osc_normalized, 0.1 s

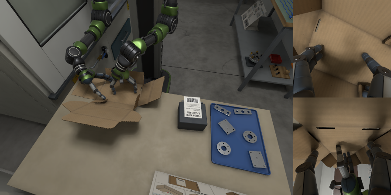R 569 -70 839, -4 74 -67, -99 -12 -8, 125, tips 0 -71 147, 12 70 148, -12 71 148. L 557 30 820, 19 11 -98, 36 -93 -3, 100, tips 0 59 145, 12 -58 147, -12 -58 147. Base. Camera 1015 299 1472, -55 -17 -82, -24 97 -4

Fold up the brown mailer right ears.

[0.006, -0.123, 0.041, 0.000, 0.000, 0.000, -1.00, 0.000, 0.000, 0.000, 0.000, 0.000, 0.000, 0.000, 0.000, 0.000, 0.000, 0.000, 0.000, 0.000, 0.000, 0.000, -0.60, 0.000, 0.000, 0.000, 0.000, 0.000, 0.000, 0.000, 0.000, 0.000, 0.000, 0.000, 0.000]
